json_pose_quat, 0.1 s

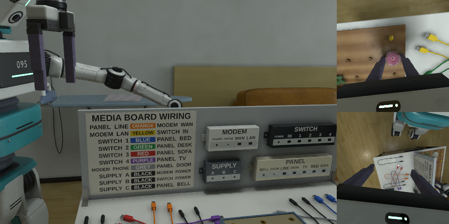R 341 -149 453, 0 0 -100, 0 100 0, 128. L 590 374 29, 5 -14 -99, 94 35 0, 53. Base. Camera 692 -777 538, -12 97 -23, 99 13 2
{"right": {"position": [0.341, -0.149, 0.453], "rotation": [0.000, 0.000, 1.000, 0.000], "gripper": 0.128}, "left": {"position": [0.590, 0.374, 0.029], "rotation": [0.063, 0.567, 0.820, -0.043], "gripper": 0.053}, "base": [0.000, 0.000, 0.000]}

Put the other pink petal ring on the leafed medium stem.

{"right": {"position": [0.342, -0.149, 0.453]}, "left": {"position": [0.590, 0.373, 0.039]}}
